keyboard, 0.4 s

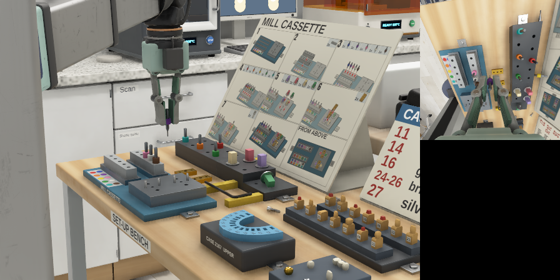R -79 281 1241, 1 100 0, 91 -1 42, 12. Camera 390, 0 25 97, 100 1 0

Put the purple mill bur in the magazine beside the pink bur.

> a31 f23 s5 q3 x4
